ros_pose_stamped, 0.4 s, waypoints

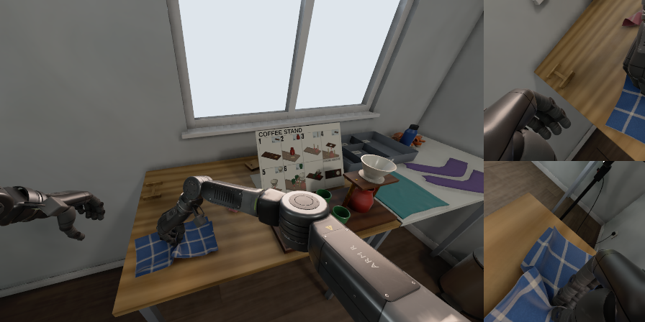R 504 151 796, 0 0 -100, -22 97 0, 0, tips 14 38 125, 20 50 125, 4 50 125, -12 48 122, -28 49 110. L 476 333 952, 0 0 -100, -98 20 0, 44, tips 15 -17 124, 21 -77 126, 4 -76 126, -12 -77 122, -27 -79 109. Base. Camera 125 -10 1353, 82 -13 -55, -14 -99 1
right_pose: {position: {x: 0.5043, y: 0.1508, z: 0.7956}, orientation: {x: 0.112, y: -0.994, z: 0.000, w: 0.001}}
right_gripper: {position: 0.0000}
right_thumb: {thumb_x: 0.0142, thumb_y: 0.0379, thumb_z: 0.1248}
right_index: {index_x: 0.0201, index_y: 0.0498, index_z: 0.1254}
right_middle: {middle_x: 0.0039, middle_y: 0.0503, middle_z: 0.1250}
right_ring: {ring_x: -0.0125, ring_y: 0.0475, ring_z: 0.1220}
right_little: {little_x: -0.0280, little_y: 0.0491, little_z: 0.1097}
left_pose: {position: {x: 0.4756, y: 0.3329, z: 0.9517}, orientation: {x: 0.632, y: -0.775, z: -0.002, w: 0.001}}
left_gripper: {position: 0.0445}
left_thumb: {thumb_x: 0.0153, thumb_y: -0.0169, thumb_z: 0.1245}
left_index: {index_x: 0.0210, index_y: -0.0766, index_z: 0.1256}
left_middle: {middle_x: 0.0040, middle_y: -0.0762, middle_z: 0.1256}
left_ring: {ring_x: -0.0123, ring_y: -0.0771, ring_z: 0.1218}
left_little: {little_x: -0.0272, little_y: -0.0788, little_z: 0.1091}
base: {forward: 0.0000, left: 0.0000, turn_left: 0.000}

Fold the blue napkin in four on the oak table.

right_pose: {position: {x: 0.5041, y: 0.1499, z: 0.7963}, orientation: {x: 0.112, y: -0.994, z: 0.001, w: 0.002}}
right_thumb: {thumb_x: 0.0186, thumb_y: 0.0694, thumb_z: 0.1101}
right_index: {index_x: 0.0193, index_y: 0.0324, index_z: 0.1173}
right_middle: {middle_x: 0.0051, middle_y: 0.0421, middle_z: 0.1204}
right_ring: {ring_x: -0.0125, ring_y: 0.0474, ring_z: 0.1220}
right_little: {little_x: -0.0279, little_y: 0.0490, little_z: 0.1097}
left_pose: {position: {x: 0.4756, y: 0.3327, z: 0.9520}, orientation: {x: 0.632, y: -0.775, z: -0.002, w: 0.001}}
left_thumb: {thumb_x: 0.0151, thumb_y: -0.0165, thumb_z: 0.1244}
left_middle: {middle_x: 0.0041, middle_y: -0.0764, middle_z: 0.1256}
left_little: {little_x: -0.0271, little_y: -0.0789, little_z: 0.1091}
